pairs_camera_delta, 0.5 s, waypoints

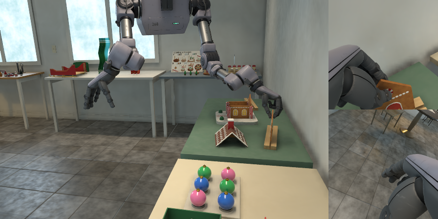R -256 -16 1080, 7 99 10, -93 3 36, 96, tips 15 -12 123, 26 105 124, 5 106 125, -16 106 122, -40 102 103. L 476 26 1209, 1 100 -9, -92 4 38, 0, tips 15 -40 124, 21 -55 125, 5 -54 125, -11 -40 60, -27 -38 55. Base. Camera 1299, -5 -96 -26

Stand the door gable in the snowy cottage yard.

L: position x=+7 y=-82 z=+71 rotation rx=+0.1 ry=+0.0 rz=+0.0 thumb thumb_x=+4 thumb_y=-26 thumb_z=-12 index index_x=-1 index_y=+14 index_z=-6 middle middle_x=+0 middle_y=+12 middle_z=-6 ring ring_x=+0 ring_y=-2 ring_z=-4 little little_x=+0 little_y=-2 little_z=-4 | base forward=+0 left=+0 turn_left=+0.0
